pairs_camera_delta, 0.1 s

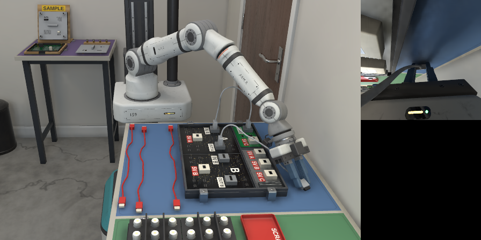R 359 183 1061, 34 93 -16, 84 -22 49, 25. Base. Camera 1460, 2 -90 -44

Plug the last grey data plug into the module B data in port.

position x=-1 y=-10 z=-5 rotation rx=+0.3 ry=+0.2 rz=+0.3 grip=-24 | base forward=+0 left=+0 turn_left=+0.0
